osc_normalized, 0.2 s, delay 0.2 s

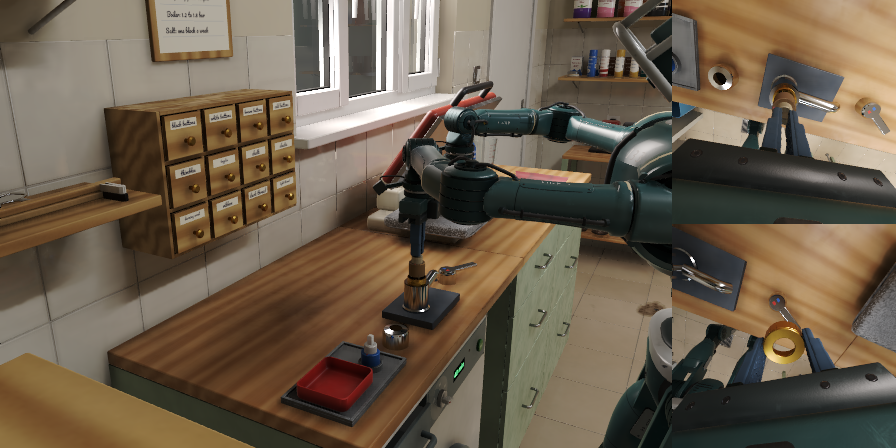R 484 -227 195, 1 0 -100, 50 -87 0, 47. L 512 8 160, 1 -1 -100, -6 -100 1, 8. Base. Camera 177 1167 608, 39 -87 -31, -91 -41 -2

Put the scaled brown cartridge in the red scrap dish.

[0.000, 0.000, 0.000, 0.000, 0.000, 0.000, 0.31, 0.066, 0.236, 0.055, 0.000, 0.000, 0.000, 1.00, 0.000, 0.000, 0.000]
